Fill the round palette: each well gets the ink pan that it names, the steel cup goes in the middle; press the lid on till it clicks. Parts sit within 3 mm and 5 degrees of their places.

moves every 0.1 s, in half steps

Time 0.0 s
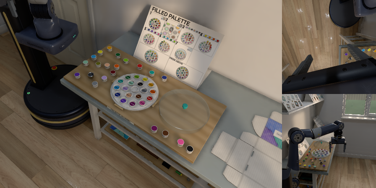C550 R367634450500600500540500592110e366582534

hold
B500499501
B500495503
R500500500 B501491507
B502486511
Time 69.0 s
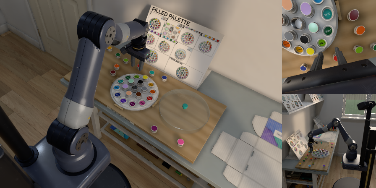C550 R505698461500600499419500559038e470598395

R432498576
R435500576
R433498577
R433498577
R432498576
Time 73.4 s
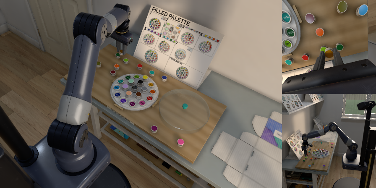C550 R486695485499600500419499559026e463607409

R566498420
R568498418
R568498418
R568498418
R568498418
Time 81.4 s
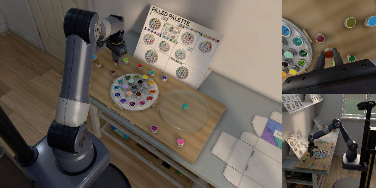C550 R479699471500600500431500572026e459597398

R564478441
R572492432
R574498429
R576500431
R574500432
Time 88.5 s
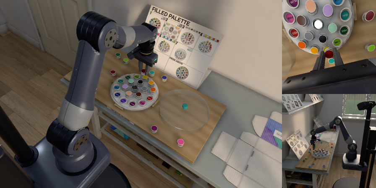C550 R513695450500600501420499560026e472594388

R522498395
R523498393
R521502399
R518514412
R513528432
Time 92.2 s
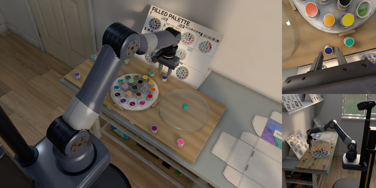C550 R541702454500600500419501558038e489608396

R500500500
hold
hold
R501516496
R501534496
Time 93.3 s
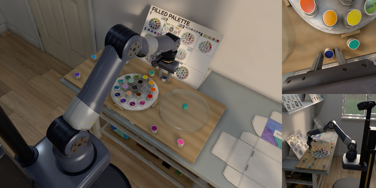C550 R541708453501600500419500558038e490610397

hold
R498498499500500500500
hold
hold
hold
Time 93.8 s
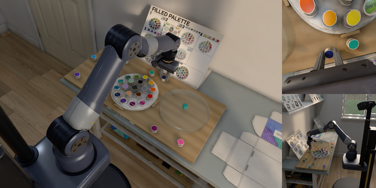C550 R541708453500600500419500558026e490610397

R500482497
R498464496498500499500
R491444492
R476434488
R448450471
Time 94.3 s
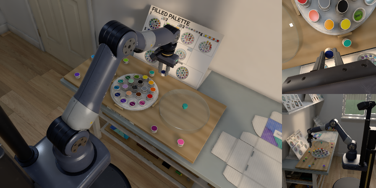C550 R537696451501600500419501558026e486605394

R422478456
R411492450
R407496449
R408498450500500503500
R410500449
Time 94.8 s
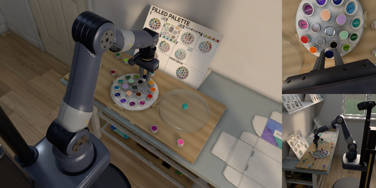C550 R515694439501600500419501558026e471591381

R411500450
R410498451
R410498451
R413502451
R426516457
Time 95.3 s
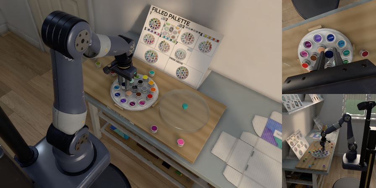C550 R488695425501600500419500558026e457583368

R444528467
R467532483499502502500
R487528494
R498516499
R501504498
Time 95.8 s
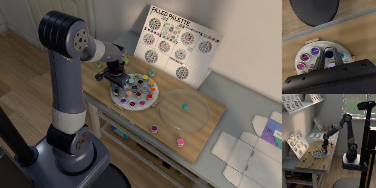C550 R482702422500600499419500559026e455583367

hold
hold
R501502498
R503506500
R503512500
R500514500
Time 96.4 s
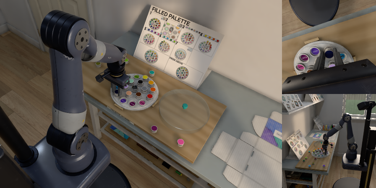C550 R482704422500600499419500559026e456583369

hold
R501502498
hold
hold
R498500499500500500510
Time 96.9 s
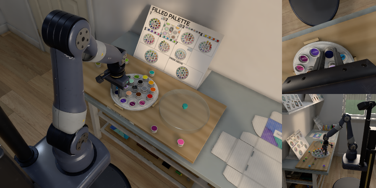C550 R482704422500600499419500559026e456584370

R498500499500500500507
hold
hold
R500496500
R499484502
R492472503502500501505
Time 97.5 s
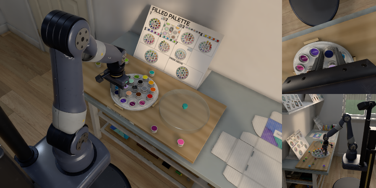C550 R482703422500600499419500559033e456583369

R470468514
R448472527
R432484539
R422496544
R418500543500500500500
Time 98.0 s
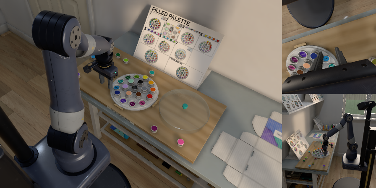C550 R467698430500600500419500559038e451583368

R418500546
R418500546
R417498545
R417498545
R418500546
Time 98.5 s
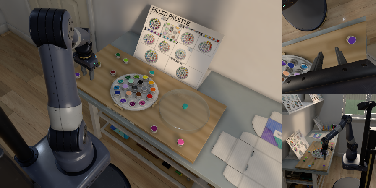C550 R446697442501600500419501559038e445585377

R422502544502498501500
R433506538
R452516525502500501500
R474522515
R490514505
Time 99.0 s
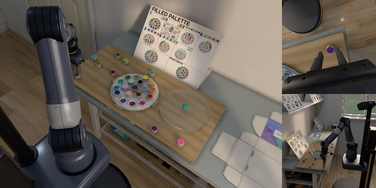C550 R428701452501600500419500558038e439589386

hold
R501500498
hold
R501502498
R503516500
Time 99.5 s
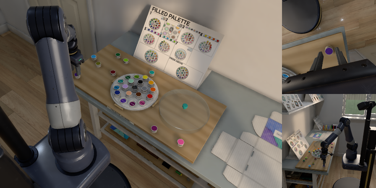C550 R428702452500600501419500558038e439590386

R503532503
R503530503
R503518500
hold
hold
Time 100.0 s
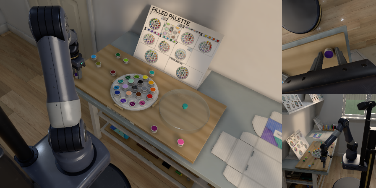C550 R428708453500600500419500558038e438592391

hold
R501498498500500500462
hold
hold
hold
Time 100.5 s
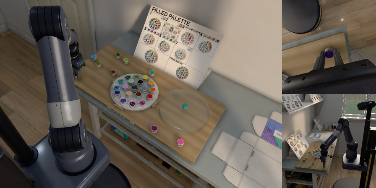C550 R428708453500600500419500558026e438592390

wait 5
R503500497
hold
hold
hold
R501482498
R503462497
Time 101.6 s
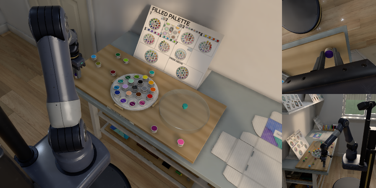C550 R428708453500600500419500558026e438591390

R512442489
R528434479
R557452462
R583480447
R592496439
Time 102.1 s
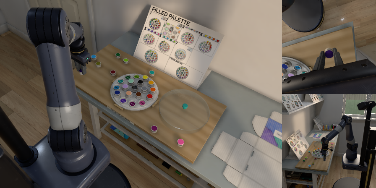C550 R437694447500600501419499558026e444585376

R593500438
R596500437
R593500441
R595500439
R593500438
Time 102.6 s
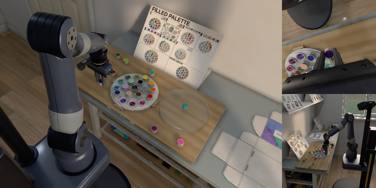C550 R465694428499600501419499559026e450582364

R593500438
R592504439
R578516449
R561528463
R538534477
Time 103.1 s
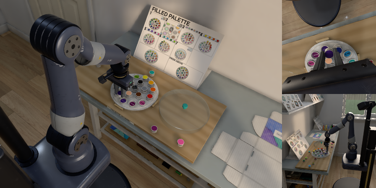C550 R487697414499600501419499559026e454582360

R516530490
R504518498
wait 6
R500500500
hold
hold
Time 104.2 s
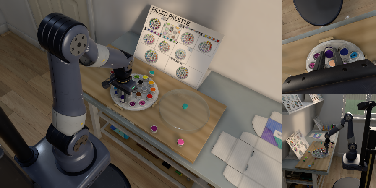C550 R489702413500600500419500558026e456582363

R500502497
R500504497
R500510500
R500514500
hold
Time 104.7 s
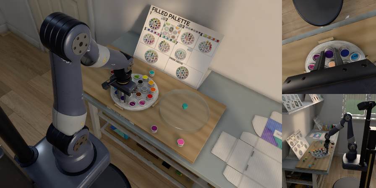C550 R489704413500600500419500558026e457583365

hold
hold
R501500498500500500510
R501500498500500500507
hold
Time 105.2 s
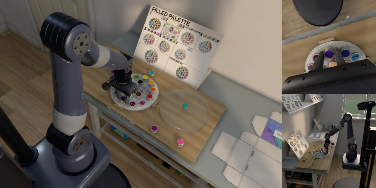C550 R489704413500600500419500558033e457583365

hold
R500492497
R504478495
R514470483500500500505
R532470466
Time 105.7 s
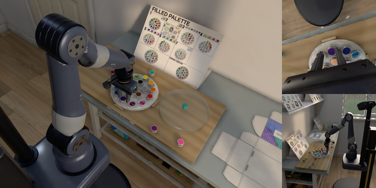C550 R492699410500600500419500558038e456582362

R549480450
R559492437
R563498433
R566500433
R567500431
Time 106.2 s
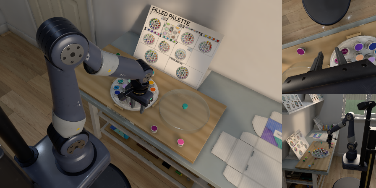C550 R508698393499600501419499558038e457581356

R567500428
R564502431
R559504437
R547512451
R530522468
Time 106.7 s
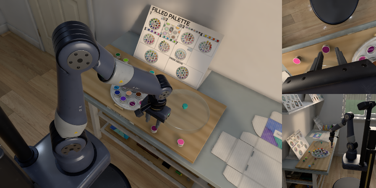C550 R523700377499600501419499559038e465583354

R516522485
hold
hold
hold
hold
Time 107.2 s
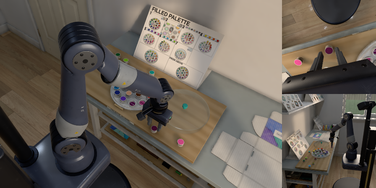C550 R524702376500600500419500558038e468583355

R500516500
R500532500
R500530500
R498518499
R498508499
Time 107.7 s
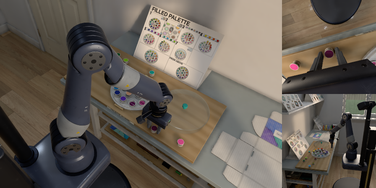C550 R524708376500600500419500558038e472585357

hold
hold
R500498500500500500462
hold
R500500500
hold
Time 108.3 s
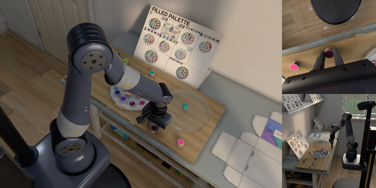C550 R524708376500600500419500558026e472585357

hold
hold
R500486500
R499468502
R493446508
R486436517
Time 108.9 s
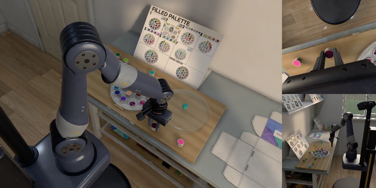C550 R524701376500600500419500558026e467583355

R468452541
R451476566
R443492575
R442498577
R442500577
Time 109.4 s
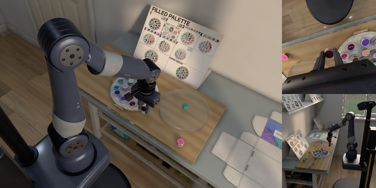C550 R511694393500600499419501558026e458581356

R443504575
R452518565
R464530548
R479534527
R492528509
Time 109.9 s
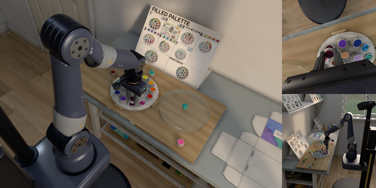C550 R500699408500600500419500558026e459582362

R499518502
hold
hold
hold
R501502498
R501506498
